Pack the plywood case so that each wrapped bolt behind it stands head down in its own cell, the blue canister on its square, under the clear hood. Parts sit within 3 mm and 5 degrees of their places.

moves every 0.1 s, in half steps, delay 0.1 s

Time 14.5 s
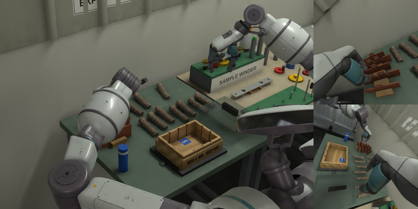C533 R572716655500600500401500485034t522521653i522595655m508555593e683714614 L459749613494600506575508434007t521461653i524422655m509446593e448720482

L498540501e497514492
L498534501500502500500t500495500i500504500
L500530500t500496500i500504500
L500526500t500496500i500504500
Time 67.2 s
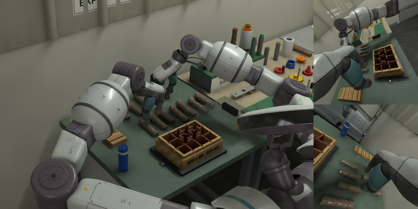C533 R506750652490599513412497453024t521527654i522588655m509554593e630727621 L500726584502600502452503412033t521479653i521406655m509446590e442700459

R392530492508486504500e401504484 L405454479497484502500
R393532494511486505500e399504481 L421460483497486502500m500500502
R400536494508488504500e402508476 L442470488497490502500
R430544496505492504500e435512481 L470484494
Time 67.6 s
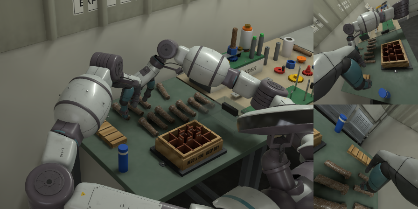C533 R483757650486598517417498444024t521527654i522588655m509554593e608728617 L482717580501600500461501408034t521480653i521405655m509446593e441697452

R461548499504496502500 L490494499499498503500
R489532502
hold
hold
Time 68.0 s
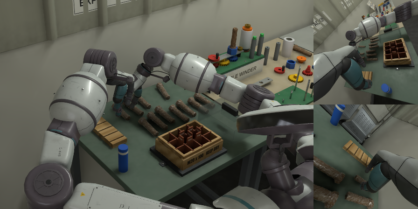C533 R476765650485597518419498441024t521527654i522588655m509554593e604730616 L479716580500600500463500407034t521480653i521405655m509446593e441696452

hold
hold
hold
R498524501t500506500i500495500
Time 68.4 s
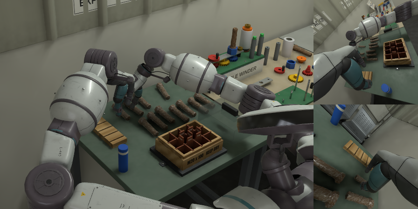C533 R476764650485597518419498441024t521527654i522588655m509554593e604730616 L479716580500600500463500407034t521480653i521405655m509446593e441696452

R497548502t500507500i501493500
R497558502t500507500i501493500
R497548502t500506500i501493500
R498528501t500505500i501494500
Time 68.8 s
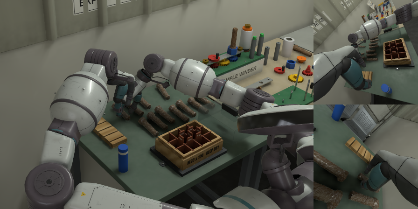C533 R475773651485597518419498441013t521535654i523581655m509554593e603736615 L479716580500600500463500407034t521480653i521405655m509446593e441696452

Rt501505500i501493500
Rt501507499i501493499
Rt501504499i500496499 L497504502
Rt502510497i502491497m500500498
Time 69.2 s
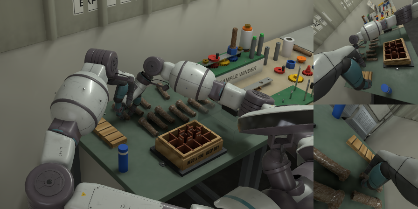C533 R475774650484597518419498442010t520536654i523577656m509554593e603736615 L479715580500600500463500407034t521480653i521405655m509446593e441696452

Rt503517495i503484495m500499496
Rt503521494i504479493
Rm500500496
Rm500500496
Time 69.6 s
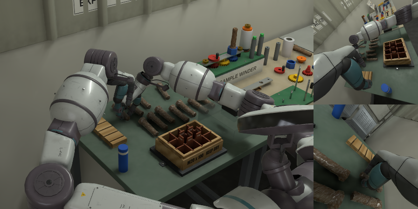C533 R475774650484597518419497442007t521539653i524577655m509554590e603736615 L479716580500600500463500407034t521480653i521405655m509446593e441696452

Rm500500496
Ri503479493m500500496
hold
R501508502m500500496
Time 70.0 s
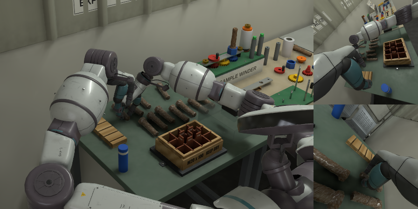C533 R475774650484597518419497442007t521539653i524577655m509554584e603736615 L479715580500600500463500407034t521480653i521405655m509446593e441696452

R502482503
R502450503m500500497e498468504
R498418501m500501498e495452503
R501404497e492450503
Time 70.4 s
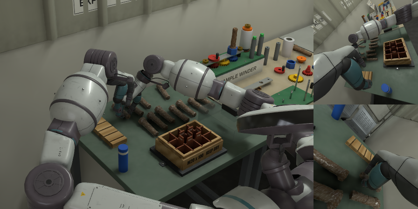C533 R475768651484597518419498442007t521539653i524577655m509554580e603731615 L479716581500600500463500407034t521480653i521405655m509446593e441696452

R503402493500502500500m500502498e495452503
R508408490500504500500e506456506
R523418470496510498500e534464511
R544426447492516498500
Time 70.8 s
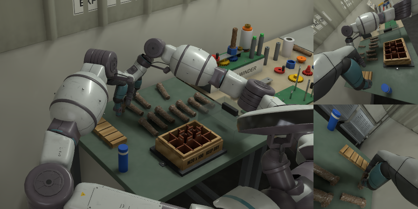C533 R476749649485597518418498443008t521539653i524576655m509556578e605722616 L479716580500600500463500407034t521480653i521405655m509446593e441696452

R556432432489520498500
R560434427487522499500
R557438424486522497500e572480515
R559442423486522497500e568476512
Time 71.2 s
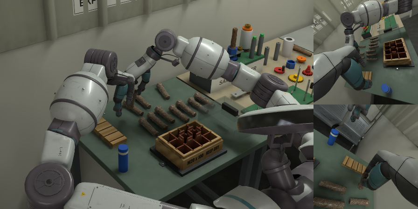C533 R488735635489599513410495457008t521539653i524576655m509556578e620719620 L479716580500600500463500407034t521480653i521405655m509446593e441696452

R562452420485522496500e569480510
R566462418485522496500e569486507
R568478414485522496500e568494505
R570488413486522497500e572498503
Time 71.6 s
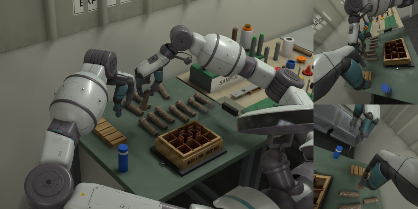C533 R501726618493600505404495472008t521539653i524576655m509556578e635715622 L479716580500600500463500407034t521480653i521405655m509446593e441696452

R571498412486522497500e570502501
R568500411486522497500e567498499
R568502411485522496500e565494497
R568500411485522496500e564492496
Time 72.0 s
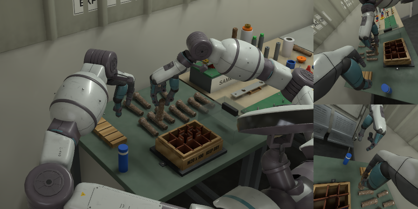C533 R515726599495600497401495489008t521539653i524576655m509556578e650715622 L479716580500600500463500407034t521480653i521405655m509446593e441696452

R571500412485520496500e560490494
R568500414486520497500
R556500429489518498500
R542500448491514497500
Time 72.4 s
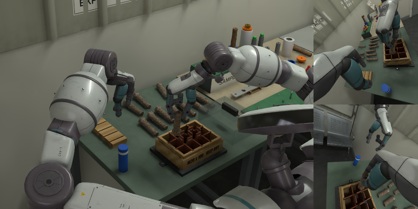C533 R530726580495599489400496505008t521539653i524576655m509556578e661713620 L479716580500600500463500407034t521480653i521405655m509446593e441696452

R522498471
hold
hold
hold
